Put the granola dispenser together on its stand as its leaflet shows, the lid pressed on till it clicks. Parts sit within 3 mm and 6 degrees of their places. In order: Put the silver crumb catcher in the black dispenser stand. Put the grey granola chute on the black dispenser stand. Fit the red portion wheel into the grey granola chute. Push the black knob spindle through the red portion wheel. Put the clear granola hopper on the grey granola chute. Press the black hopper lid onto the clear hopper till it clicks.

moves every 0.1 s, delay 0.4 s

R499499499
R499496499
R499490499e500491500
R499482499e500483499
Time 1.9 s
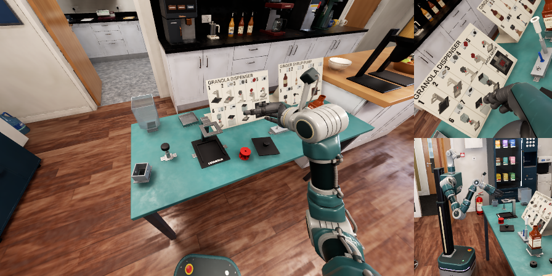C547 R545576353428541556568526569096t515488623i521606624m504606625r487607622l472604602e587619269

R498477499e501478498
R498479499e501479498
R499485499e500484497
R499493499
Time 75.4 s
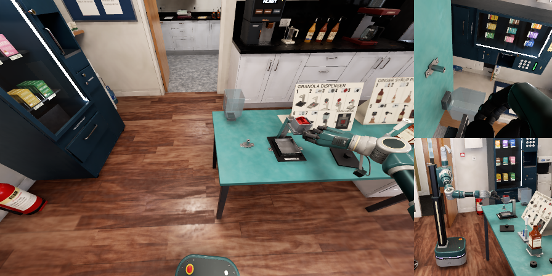C547 R617615359492547588401488497031t515522624i523567626m506569625r490543556l478542551e620591242

R498499505500500498500
R498499505500500495500
R498499505500501491500
R498499504501501488500
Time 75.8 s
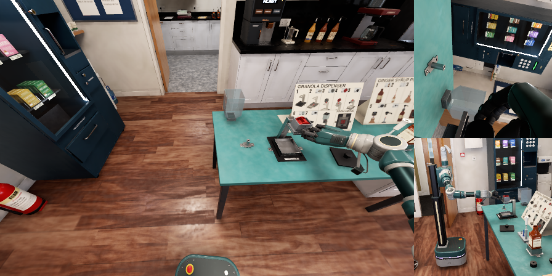C547 R617615362492547588401488497031t515522624i523567626m506569625r490543556l478542551e619592245

R498499504501500487500
R498499503500500485500
R498499501500500483500
R497499499501500481500
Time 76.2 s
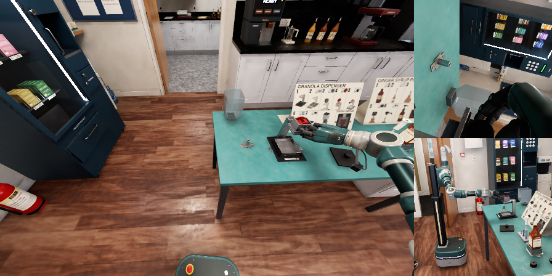C547 R617615364497547588400497498031t515522624i523567626m506569625r490543556l478542551e619591247

R497500498501500481500e506487494
R498500498501500481500
R498500498500500481500
R498500499500500481500
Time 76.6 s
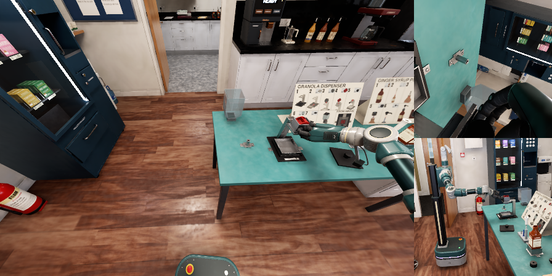C547 R617615365507546589402519498031t515522624i523567626m506569625r490543556l478542551e620588246

R498500499500500481500
hold
R499499498500500504500
R500498498500500516500
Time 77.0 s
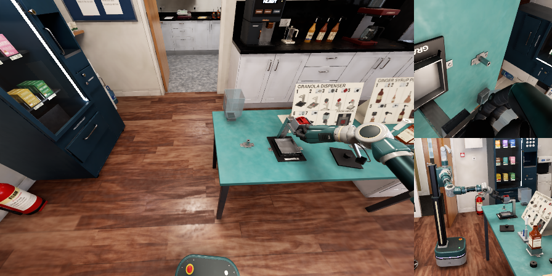C547 R617615365519541589411545498031t515522624i523567626m506569625r490543556l478542551e623583244

R500498499500500521500
R499498500500500517500
hold
R498499499500500502500
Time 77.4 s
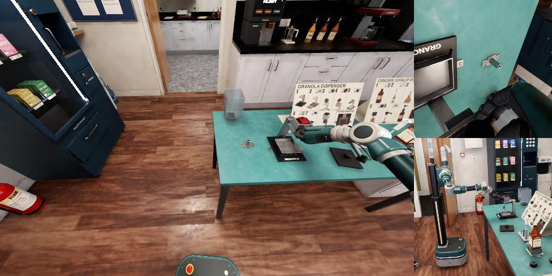C547 R617615365521540589414551498031t515522624i523567626m506569625r490543556l478542551e623582243

hold
hold
R499499499
R499499500
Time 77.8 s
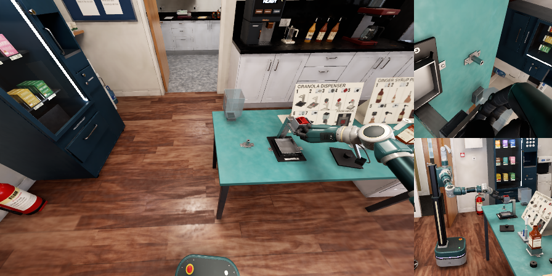C547 R617615365514544589406533498031t515522624i523567626m506569625r490543556l478542551e622585244

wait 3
Rt501516497i499491498m500492498
Rt500499500i500499500m500499500
Ri500501500m500501500
Rt500499500i500502500m500502500
Rt500499500i500503500m500502500
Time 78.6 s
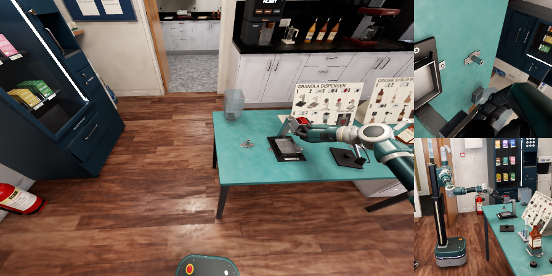C547 R617615365514544589406533498031t515522624i523567626m506569625r490543556l478542551e622585245

Rt500498500i500503500m500503500
Rt500494500i500509500m500508500r500498503l500499501
Ri500509500r500499503l501498505
Rt501497500r500498507l500499504
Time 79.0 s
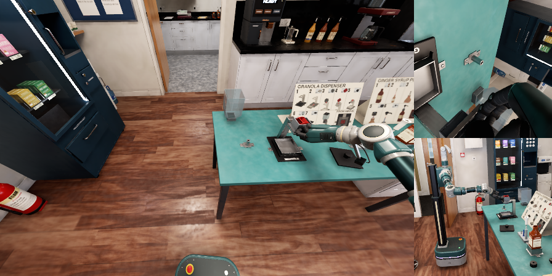C547 R617615365514544589406533498036t514519624i523569626m506571626r490543556l478542551e622585245

Rr500500504l500499503
Rr500500502l500500502
Rr500500502
R499499497l501500502
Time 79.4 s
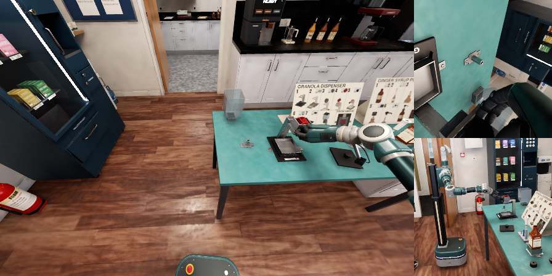C547 R617615365514544589406533498048t514515624i523577626m506578626r490542558l478540553e622585245

R499499494r500500502
R499499488r500500502l500500502
R500499482l500500502
R501499479r500499501
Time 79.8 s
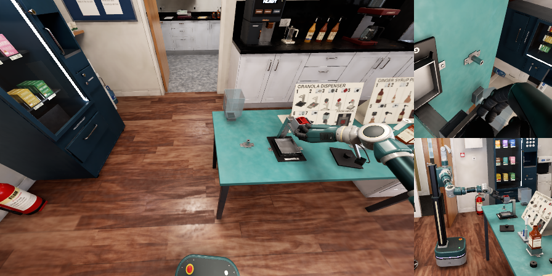C547 R617615365514544589406533498050t515514624i523580626m506579626r490541562l478540556e622585245

R500499480r500499501
R499499485
hold
hold
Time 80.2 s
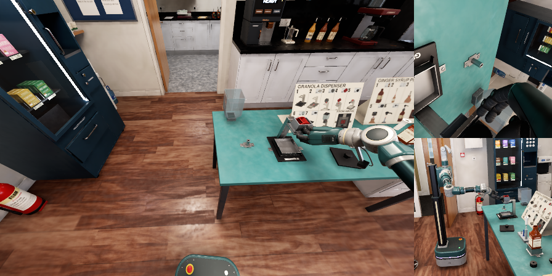C547 R617615361514544589406533498050t515514624i523580626m506579626r490541565l478539559e624582240

hold
hold
R495497499498503503500
R490495501496506506500
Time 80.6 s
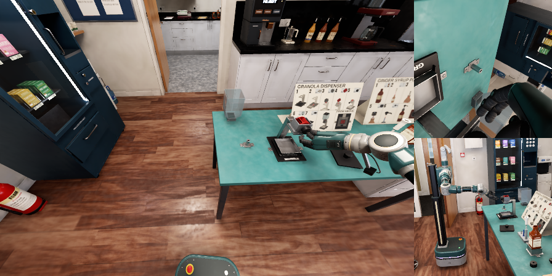C547 R617615356514544589406533498050t515514624i523580626m506579626r490540566l478539559e625578235

R486492503494510509500
R483491504493512512500
R482491504492513513500
R481491504492513513500
